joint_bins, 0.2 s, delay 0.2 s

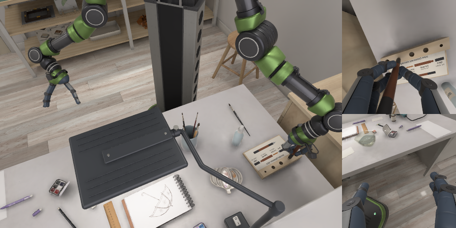R joints 58 1 65 43 -110 -14, 380 -371 93, 66 35 -67, 45 -89 -3, 126, tips 0 -75 146, 12 74 147, -12 74 147. L joints 71 21 52 22 -101 43, 254 635 94, -8 8 -99, 40 -91 -10, 0, tips 0 6 145, 12 -14 146, -12 1 143. Torso joints 797. Base. Camera 829 384 922, -55 -25 -80, -38 93 -3

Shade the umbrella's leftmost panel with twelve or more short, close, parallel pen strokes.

128 128 128 128 128 128 255 128 128 128 128 128 128 128 128 128 121 125 132 85 128 56 1 128 128 128 128 128 128 128 128 128 128 128 128 128
